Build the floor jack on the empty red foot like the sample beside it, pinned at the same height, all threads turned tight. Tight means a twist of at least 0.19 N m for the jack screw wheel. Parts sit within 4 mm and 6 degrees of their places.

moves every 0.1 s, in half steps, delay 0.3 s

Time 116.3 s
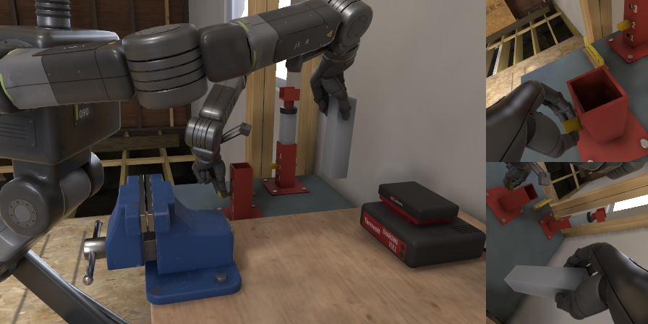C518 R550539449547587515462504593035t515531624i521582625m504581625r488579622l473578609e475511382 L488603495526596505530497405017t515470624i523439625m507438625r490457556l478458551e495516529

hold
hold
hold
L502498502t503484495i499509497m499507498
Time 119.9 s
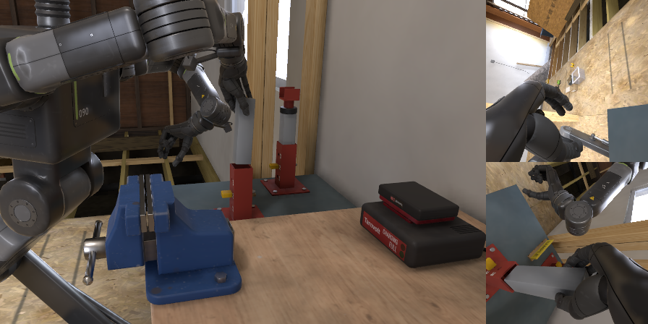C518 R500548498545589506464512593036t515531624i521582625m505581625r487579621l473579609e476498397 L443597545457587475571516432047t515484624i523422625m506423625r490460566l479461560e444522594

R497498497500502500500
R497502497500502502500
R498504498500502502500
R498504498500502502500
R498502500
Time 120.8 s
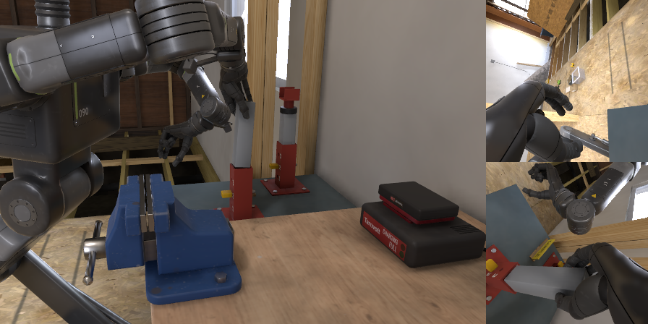C518 R500551498543590505466512593036t515531624i521582625m505581625r487579621l473579609e476499398 L443597545457587475572516432047t515484624i523422625m506423625r490460566l479461560e444522594

R495500495503500497500
R494500491505500497500
R494498491505500497500
R492500492505500497500
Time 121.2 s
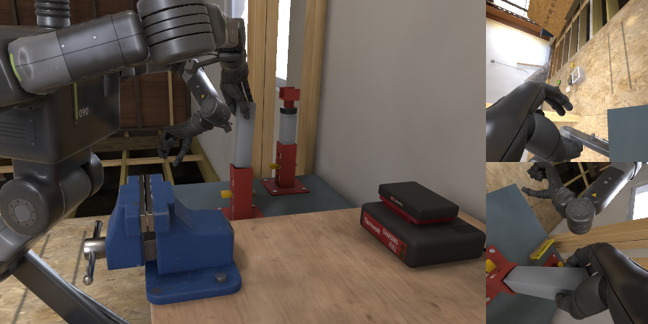C518 R500552499544590505466511593035t515531624i521582626m505581625r487579621l473579609e476499398 L443597545457587475572516432047t515484624i523422625m506423625r490460566l479461560e444522594

R492500492
R494498493504500499500
hold
hold
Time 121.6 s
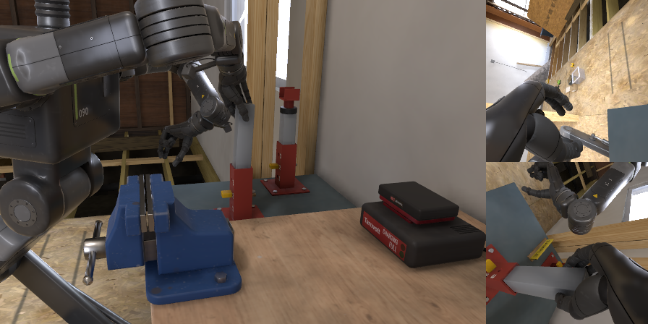C518 R500552498545589508466509594036t515531624i521582625m505581625r487579621l473579609e476500396 L443597545457587475571516432047t515484624i523422625m506423625r490460566l479461560e444522594

Rt500527490l500499500
hold
R494498493503500497500
R491506486509500494500t501528489m500491498e495496479
R487520480510500491500
R491538486509500494500
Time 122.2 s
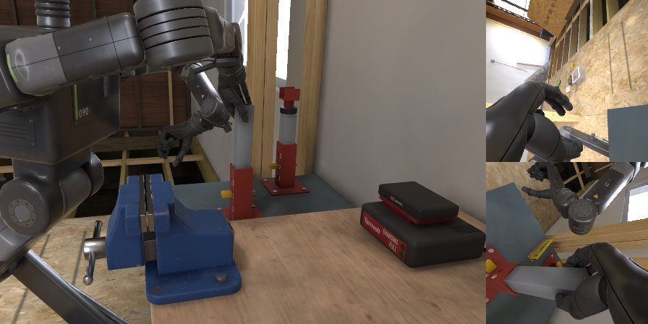C518 R500553497545589508466508594036t515530624i521581626m505580625r487579621l473579609e476500395 L443597545457587475572516432047t515484624i523422625m506423625r490460566l479461560e444522594

R494552493
R495556497
R496544499
R496530499
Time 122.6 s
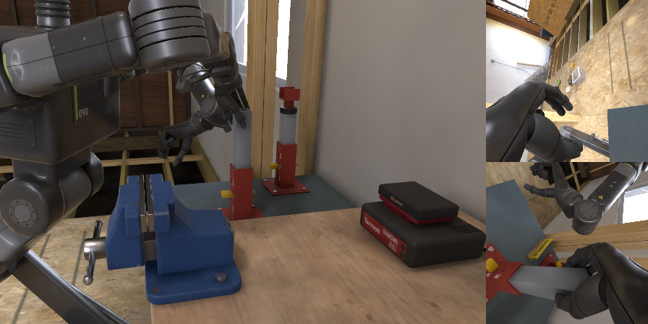C518 R498559495549586513467505594036t515530624i521581626m504580625r487579621l473579609e476503390 L442597545457587475572516432047t515484624i523422625m506423625r490460566l479461560e444522594

R498516498e502504508
R497510497
R498504498
R498500498
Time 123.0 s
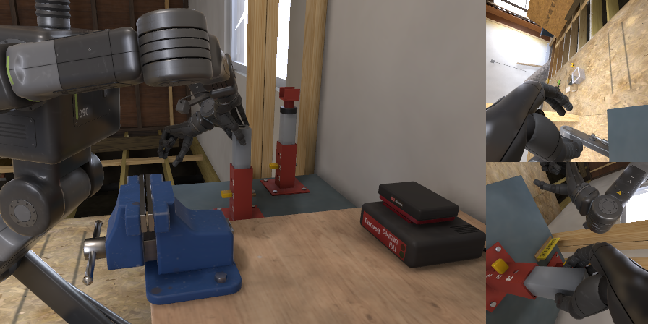C518 R498568495549586513466504594036t515530624i521582626m504580625r487579621l473579609e477507391 L443597545457587475572516432047t515484624i523422625m506423625r490460566l479461560e444522594

hold
hold
hold
Rt501524491i499487498m500492498r501496500
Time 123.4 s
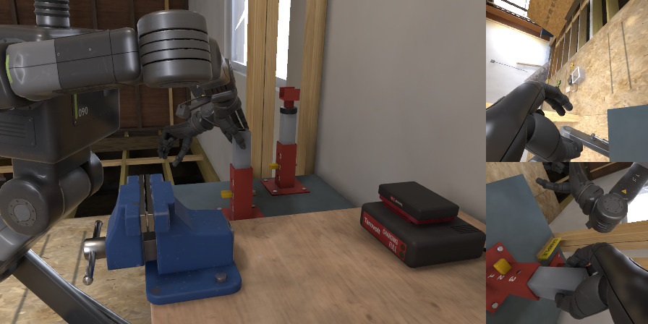C518 R498569495549586514466504594036t515530624i521581626m504580625r487579621l473579609e477507391 L442597545458587475572516432047t515484624i523422625m506423625r490460566l479461560e444522594

R500504498t500510497i500494499m500497499r500498500
R500502498t500499500i500501500m500501500r500501500l500501500
Rt500499500m500501500
Rt500499500i500502500m500502500r500502500l500502500
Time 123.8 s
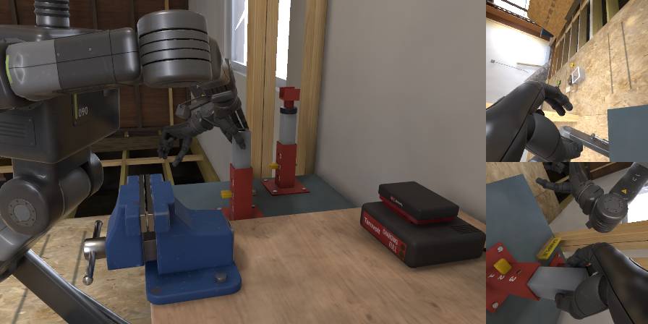C518 R498569495549586514466504594036t515530624i521582625m504581625r488579622l473579609e477507391 L442597545458587475572516432047t515484624i523422625m506423625r490460566l479461560e444522594

R499498496t500499500i500502500m500502500r500503500l500503500 L500498498
R493482495t500495500i500505500m500504500r500505500l500504500
R487464495t500483500i500509500m500509500r500509500l500510499
R482450494t500479500i500510500m500511500r500510500l500511499
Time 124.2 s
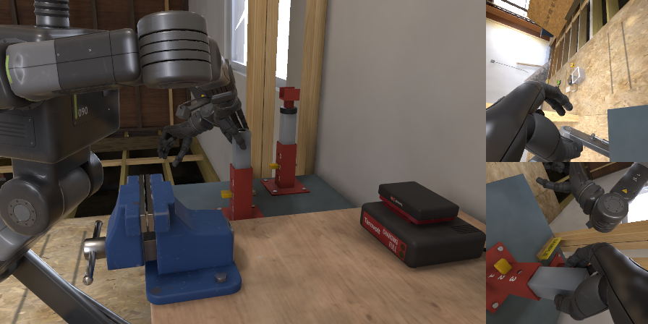C518 R498570495549586513466504594041t515528624i521584625m504583625r487582622l473581609e477508391 L442597545458587475572516432047t515484624i523422625m506423625r490460566l479461560e444522594

R482444494i500506500m500507500r500506500l500506499
R485440495i500501500m500501500r500501500l500501500
R487438497i500497500m500497500r500497500l500498501
R491446496i500496500m500496500e491470496
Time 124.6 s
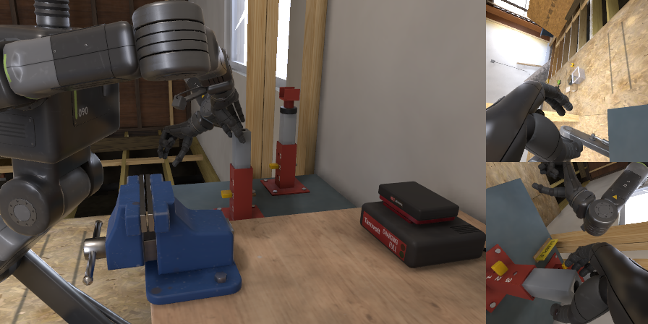C518 R496561494549586513466504594070t515508625i521594625m504593625r487592622l473592608e476503389 L442597545458587475572516432047t515484624i523422625m506423625r490460566l479461560e444522594

R495458497i500495500m500496500l500499500e492472500
R498476498e496486501
R500488498e498494502
Rl499503499
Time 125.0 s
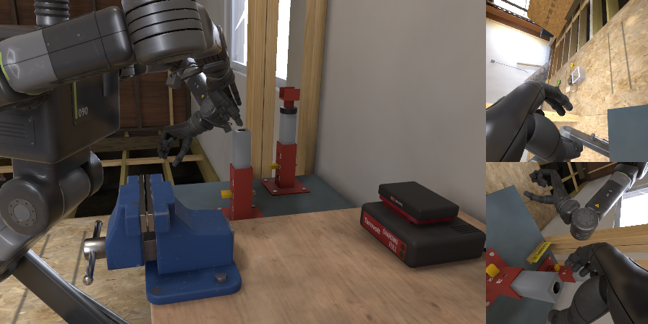C518 R494551494549586514466504594069t515506624i521590625m504590625r487589622l473590609e474497388 L442597545457587475571516432047t515484624i523422625m506423625r490460566l479461560e444522594

R500498498
hold
hold
hold
hold
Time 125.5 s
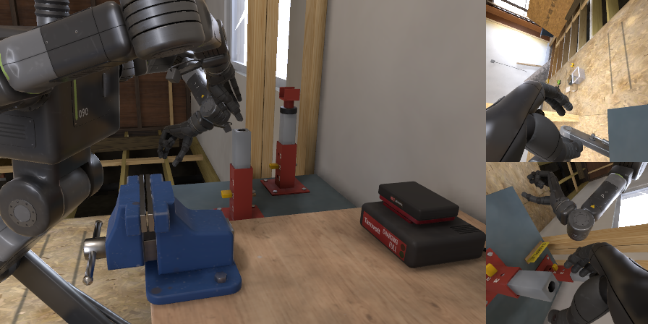C518 R494550494549586513466504594068t515506624i521588625m504588625r487589622l473588609e473496388 L442597545458587475572515432047t515484624i523422625m506423625r490460566l479461560e444522594

R500500498
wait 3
B496498500
B484494500
B470489500
B459485500
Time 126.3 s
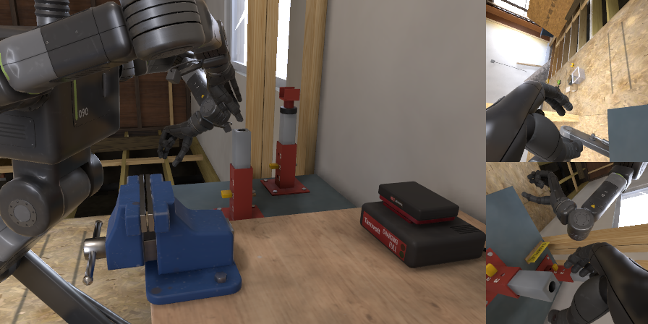C518 R494550494549586513466504594068t515506624i521588625m504588625r487589622l473588609e473497388 L442597545457587475572516432047t515484624i523422625m506423625r490460566l479461560e443522594

B458484500
B466487500
B482493500
hold
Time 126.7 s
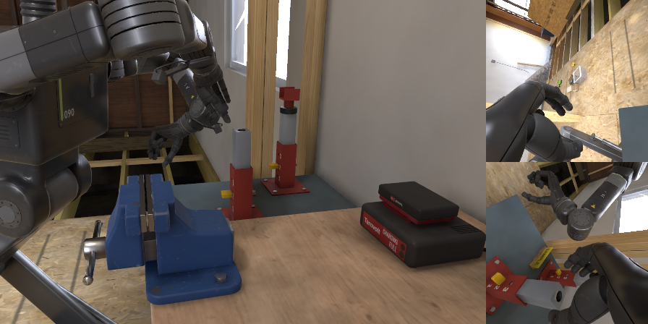C518 R480550491549586514466504594068t515506624i521588625m504588625r487589622l473588609e457496385 L429597542458587475571515432047t515484624i523422625m506423625r490460566l479461560e427522590

hold
hold
hold
hold
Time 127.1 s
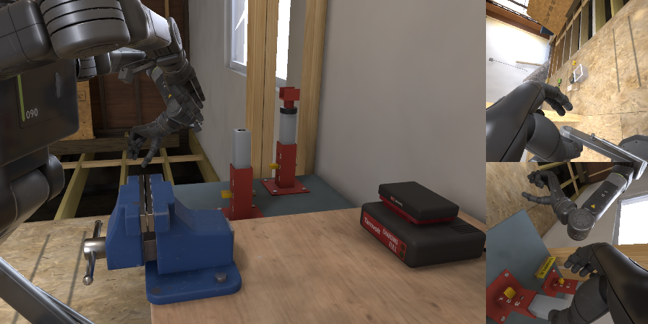C518 R473550489549586514466504594068t515506624i521588625m504588625r487589622l473588609e453497384 L421597541458587475572515432047t515484624i523422625m506423625r490460566l479461560e423522589

hold
R498498498
hold
hold
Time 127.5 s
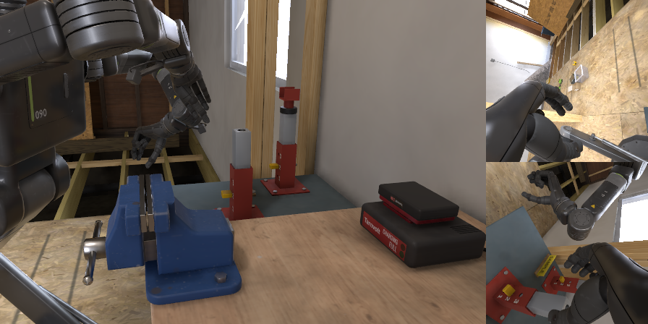C518 R473550489549586514466504594068t515506624i521588625m504588625r487589622l473588609e453496384 L422597541458587475571515432047t515484624i523422625m506423625r490460566l479461560e423522589

hold
hold
Lt500501501i500498501m500499500
Lt500508501i500490502m500494501r500501506l500500502
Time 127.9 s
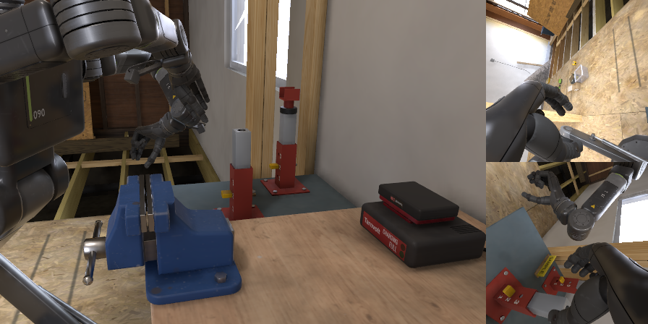C518 R474550489549586513466504594068t515506624i521588625m504588625r487589622l473588609e453496384 L422597541457587475572516432047t515484624i523422625m506423625r490460566l479461560e423522589

Lt500518501i499482501m499484501r499497529l502502517
Lt501523499i498481499m498477501r495465553l498485542
Lt501520497i498483497m498478499r496435546l494450544
Lr498439523l492438524
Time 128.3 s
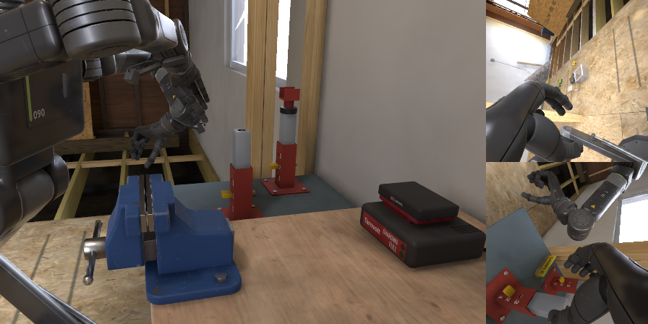C518 R473550489549586513466504594068t515506624i521588625m504588625r487589622l473588609e453496384 L422597541458587475572516432057t515489625i523416627m506419626r490461570l479462561e423522589

Li499494499r502470503
Lr502489498l499478493
Lr500495499l500491496
hold
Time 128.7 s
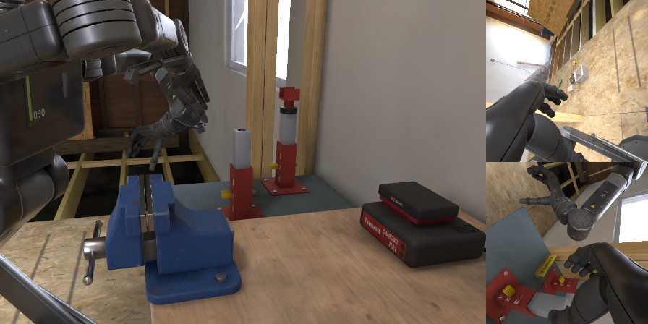C518 R473550489549586513466504594068t515506624i521588625m504588625r487589622l473588609e453496384 L422597541458587475572515432096t515511623i521396624m504395626r486400623l473410608e423522589

Lt500498501i500501500r500501500
R498494484 Lt500489502i500506501m500506500r500507500l500504502
R495490460 Li500511501m500512500r500513500l500508504
R492482430 L505492487500504498500i500507499m500512500r500511500
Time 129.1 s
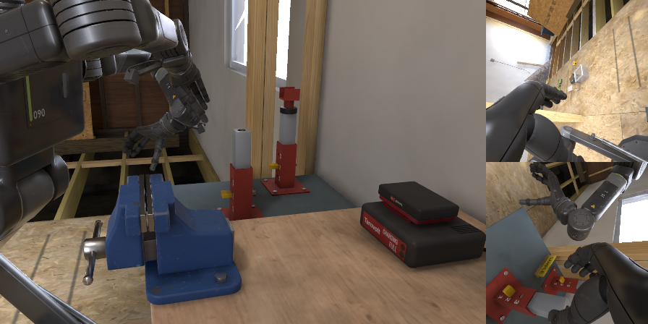C518 R473550489549586513466504594068t515506624i521588625m504588625r487589622l473588609e453496384 L422597541458587475572516432096t515512623i521396625m504394625r487394621l472396602e423522589

R491476408 L517482465501510496500t499496500i500504498m500505500r500505500l500505503
R492472391e457502403 L532470441500516492500t499497500i500499499m500504500r500502500l500504502
R490474385e449504401 L544462424500522490500i500499500m500502500l500503501
R491478387e444510406 L550458415499526488500t500491501i500504501m500504500
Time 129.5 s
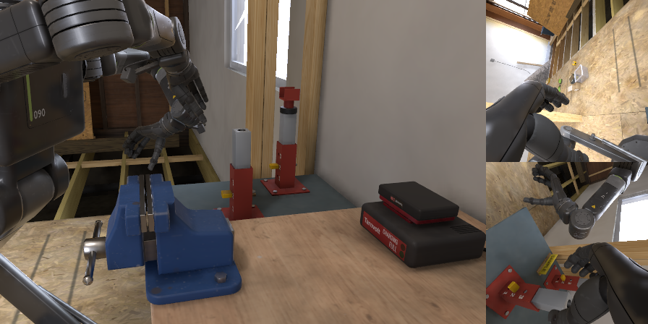C518 R473548481549586514466504594068t515506624i521588625m504588625r487589622l473588609e449497372 L422597540458587476570515431080t516501625i521408626m504406625r487407621l472403606e426522588

R491480387e437520406 L553456410499528488500t500499500i500501500m500501500
R489484388e433526411 L553456408497528488500t501493500i500504500m500502500
R489486388e425526414 L553456410497528488500t500504499i500497499m500499500
R488490386e418526420 L555460409497528486500i500498500
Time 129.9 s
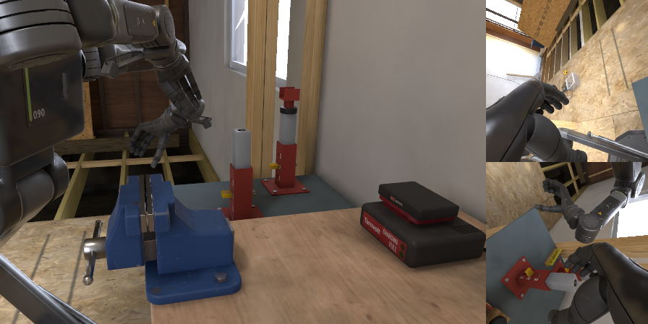C518 R471543458549586514466504594068t515506624i521588625m504588625r487589622l473588609e438499352 L432590525461590482560510420072t515495625i521409626m504409625r487407621l473410609e446518575

R488494384 L560464411499528486500
R488500386 L562472412499528486500t500502500e558458393
R490504385 L569478415499530486500e547450393
R489506388 L574488418497530486500e535448394
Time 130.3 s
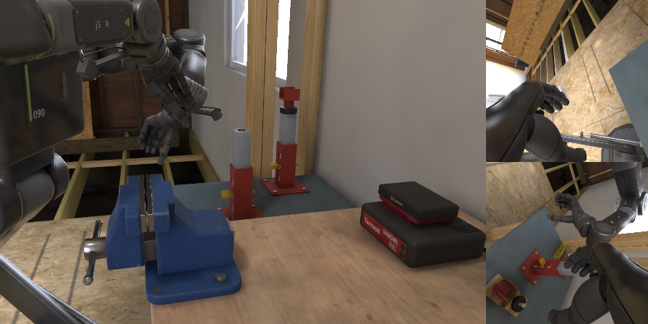C518 R469541436549586514466504594068t515506624i521588625m504588625r487589622l473588609e422505336 L443582507466593488544505410075t515497624i521408626m504408625r487407621l473410609e462512556

R489510390 L579496423496530484500e526458398
R489514390 L582504428498532484500
R490518392 L583512432498532484500
R490520394 L584520438499530486500
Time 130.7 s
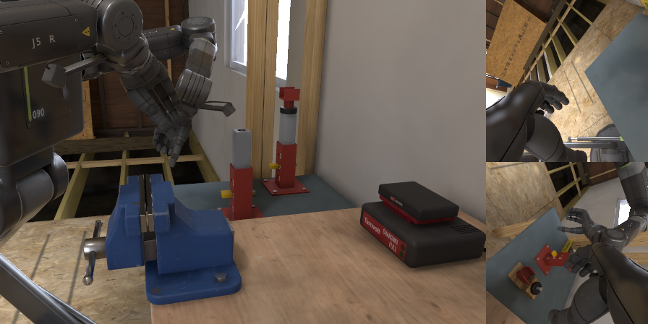C518 R467542412549586514466504594068t515506624i521588625m504588625r487589622l473588609e404512325 L458578490473596494524501403076t515499624i521408626m504408625r487408621l473410609e470502535

R491520397 L586528444497528486500
R491516414 L589534449496528484500
R493512434 L590540453496528484500
R495506462 L588544455499528486500
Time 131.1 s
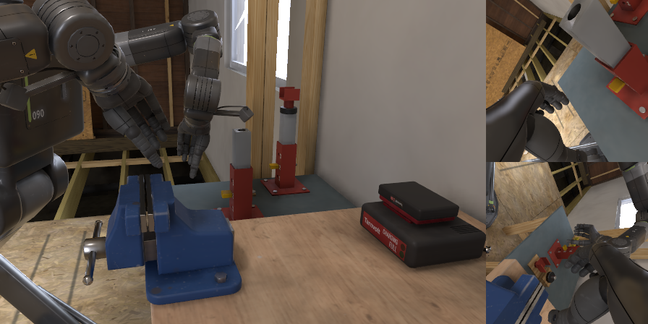C518 R465546390549586514466504594068t515506624i521588625m504588625r487589622l473588609e388517321 L475581476481598499503499400076t515499624i521408626m504408625r487408621l473410609e473504519

R496502484 L589546459499528486500
R498500498i500499500 L587546460499528486500
L585542460497526486500
Ri501498500 L572538465497522488500
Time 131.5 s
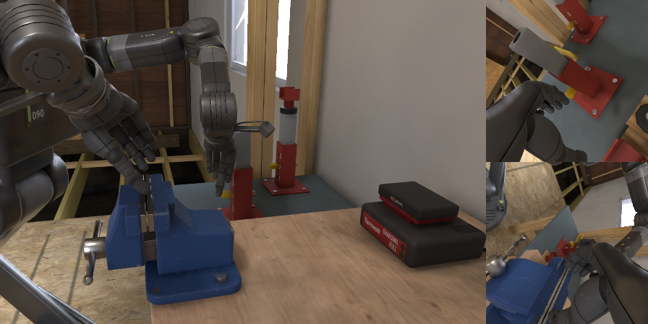C518 R464549378549586514466504594068t515506624i521589625m504588625r487589622l473588609e383519321 L494589466490599500484499401076t515499624i521408626m504408625r487408621l473410609e474510507

L556528475498516490500
Ri501497500 L534518488500510492500
L516508498
L502502502500502498500
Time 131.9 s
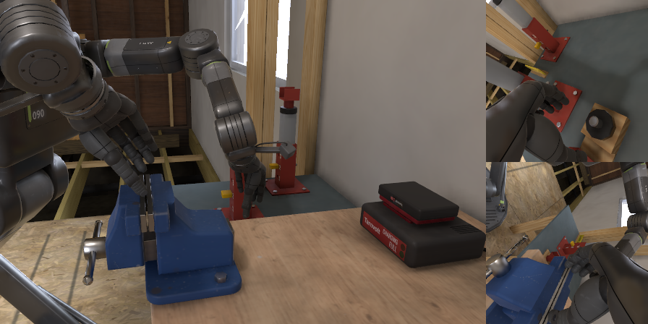C518 R464549378549586514466504594068t515506624i520590625m504588625r487589622l473588609e383519321 L510597458498600500467499406076t515499624i521408626m504408625r487408621l473410609e473516498

Ri501497501
hold
hold
hold
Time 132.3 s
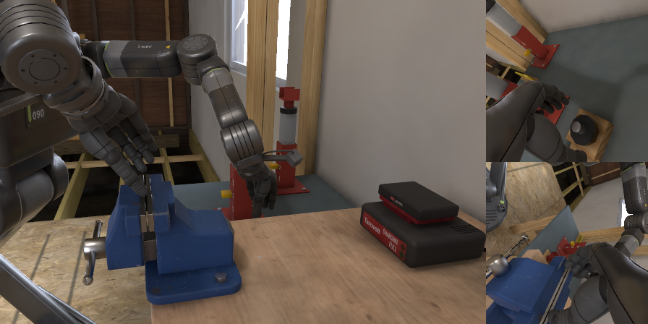C518 R464549378549586514466504594068t515506624i521588625m504588625r487589622l473588609e383519321 L513599456500600500464500407076t515499624i521408626m504408625r487408621l473410609e473517496

L499498504
Ri502498500 L499498506
hold
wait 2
Ri501498500 L498512500t500497500i500502500m500503500r500504500l500502500
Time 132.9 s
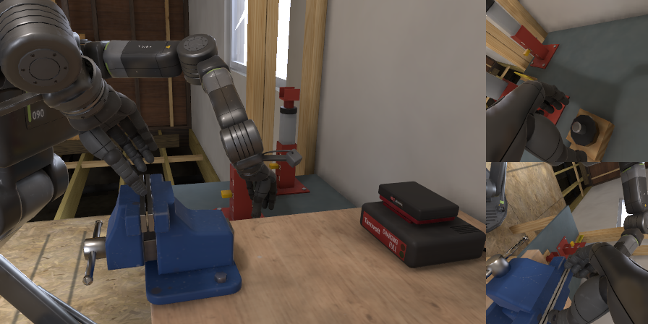C518 R464548378549586514466504594068t515506624i521588626m504588625r487589622l473589609e383519321 L513599457500600500464500407076t515499624i521408626m504408625r487408621l473410609e473517497

L500528500t500496500i500503500m500505500r500505500l500504500
L500540502t500495500i500503500m500505500r500505500l499503500
L500540502t500496500i500503500m500505500r500505500l499499499e499542496
L498540502498498500500t500496500i500503500m500505500r500505500l499497498e498546502
L498534502t500496500i500503500m500505500r500505500l499497498e498538500
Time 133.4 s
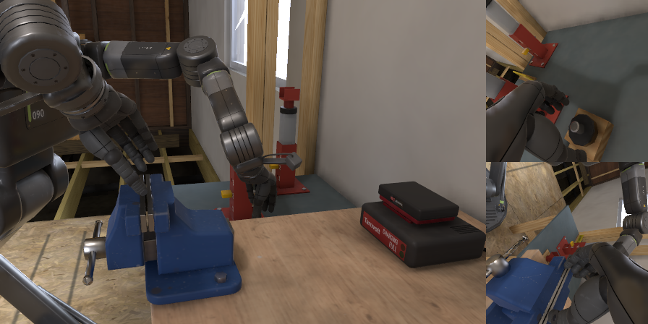C518 R464549378549586514466504594068t515506624i521588625m504588625r487589622l473589609e383519321 L513603457500600500464500407070t515496624i521410626m504412625r487411621l474416611e473521496

L500520502t500496500i500503500m500505500r500505500l499492498
L498506500t500496500i500503500m500505500r500505500
Lt500496500i501504500m500505500r500505500
Lt500496500m500501500r500505500
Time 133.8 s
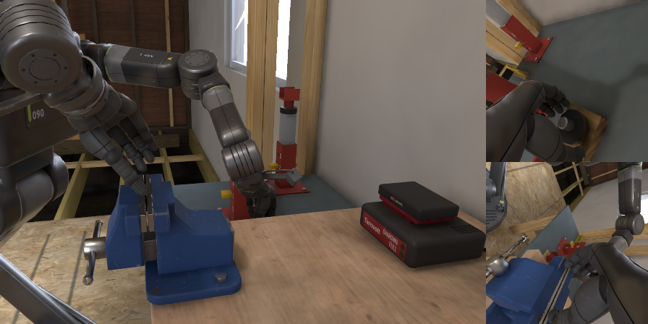C518 R464548378549586514466504594068t515506624i521588625m504588625r487589622l473589609e383519321 L514610457500600500465500406062t515492624i521413626m504417625r487417621l473417611e473527496

Ri500498500 Lt500496500i500504500r500505500
Lt500496500i500505500m500499500r500505500
Lt500496500i500505500r500505500
Lt500501500i500500499m500501500r500501500
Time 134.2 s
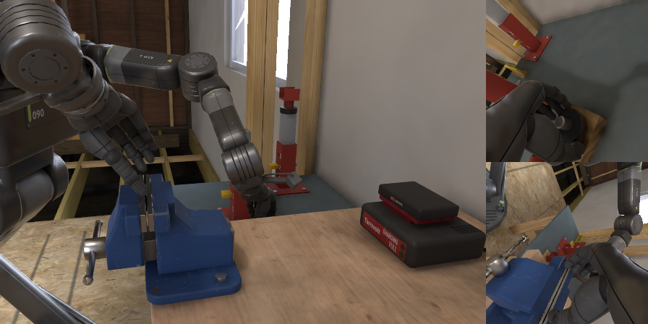C518 R464549378549586514466504594067t515506624i521588625m504588625r487589622l473589609e383519321 L514611457500600500465500406053t515487624i521418626m504420626r488424621l472410609e473528496

Lt501490499i500505499m500504499r500498500
Lt501479496i499511498m500507498l500501500
Lt502471493i499515498m500509498
Ll500502500
Ri501498500 Lt502472493i500517498m500510498r500501500l500502501
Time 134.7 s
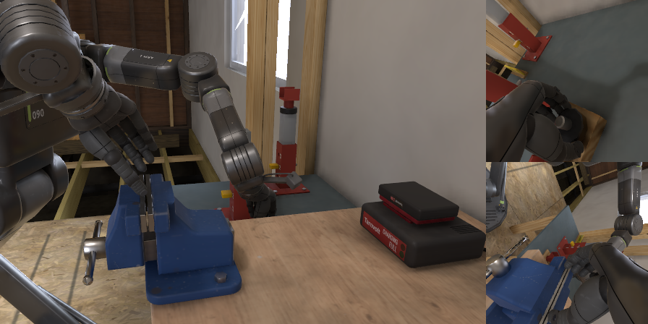C518 R464549378549586514466504594067t515506624i521588625m504588625r487589622l473589609e383519321 L513611457500600500465500406049t515484625i521420625m504420625r488427621l472410609e473528496

Ll500503501
Ll500502500
Lr500501500l500499500
Ri501499501 Ll500499500
L498484502
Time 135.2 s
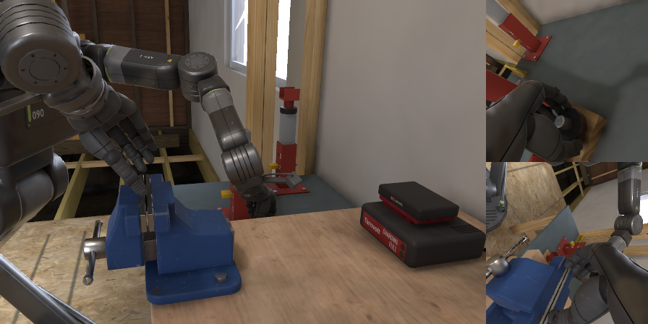C518 R464549378549586514466504594067t515506624i521588625m504588625r487589622l473589609e383519321 L513611457500600500465500406047t515482624i521421625m504421625r488427621l472413610e473528496

L498460502l501500500
L501430504
L499410504
Ri501499500 L495398513
